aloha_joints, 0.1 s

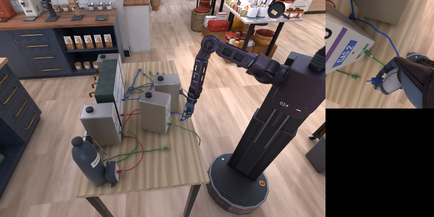R joints -19 109 -51 111 120 11 141, 317 -462 999, 87 23 -43, -38 -25 -89, 5, tips 10 27 104, 14 51 106, 6 38 53, -9 36 47, -18 35 43. Torso joints 831. Base. Camera 958 -101 1830, -54 -44 -71, -63 78 0
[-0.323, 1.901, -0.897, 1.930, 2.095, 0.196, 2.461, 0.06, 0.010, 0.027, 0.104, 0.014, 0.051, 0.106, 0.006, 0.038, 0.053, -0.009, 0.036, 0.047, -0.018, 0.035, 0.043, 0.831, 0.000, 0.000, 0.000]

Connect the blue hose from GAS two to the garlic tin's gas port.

[-0.401, 1.914, -0.831, 1.895, 2.283, 0.199, 2.510, 0.00, 0.014, 0.041, 0.100, 0.015, 0.036, 0.100, 0.006, 0.038, 0.052, -0.009, 0.036, 0.047, -0.018, 0.035, 0.043, 0.831, 0.000, 0.000, 0.000]
